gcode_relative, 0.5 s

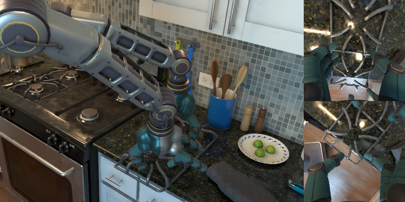R 846 74 93, 8 36 -93, 99 -9 5, 76, tips 0 -54 232, 37 164 206, 0 51 235, -37 164 206. L 955 266 81, 7 10 -99, 79 -61 -1, 123, tips 0 77 232, 37 -74 234, 0 -74 235, -37 -74 235. Camera 638 -855 877, 16 86 -48, 99 -15 6

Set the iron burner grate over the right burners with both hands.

T1 G91 G1 X-2.3 Y1.1 Z-31.3 A0.0 B0.0 C0.0 S76.5
T2 G91 G1 X1.2 Y2.1 Z-26.6 A0.0 B0.0 C-0.2 S123.2
